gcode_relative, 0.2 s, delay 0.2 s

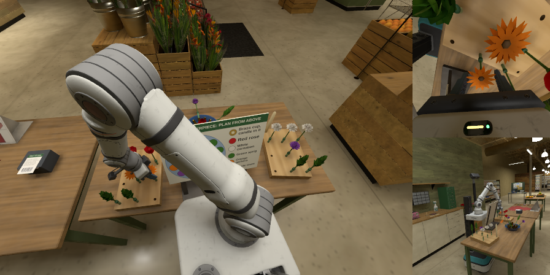R 349 312 148, 11 -23 -97, 90 43 0, 60. Base. Head -14 54. Camera -5 133 830, 57 -14 -81, -24 -97 0

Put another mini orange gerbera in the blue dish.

G91 G1 X-0.1 Y-0.4 Z17.8 A0.0 B0.0 C0.0 S56.1
